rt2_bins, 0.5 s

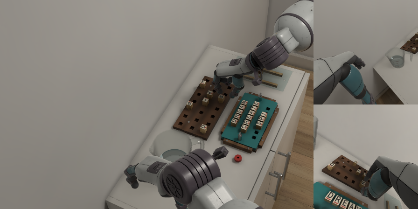R 711 32 79, 7 2 -100, 98 18 7, 10, tips 21 36 153, 23 81 155, 9 53 91. L 537 570 308, 0 1 -100, -100 0 0, 119, tips 22 14 152, 30 -130 154, 6 -130 154. Camera 138 923 1242, 48 -45 -75, -76 -64 -9

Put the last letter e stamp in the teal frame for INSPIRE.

0 206 115 120 127 128 131 232 128 128 128 128 128 128 128 128 130 128 128 128 128 128 128 0 128 128 128 128 128 128 128 128 128
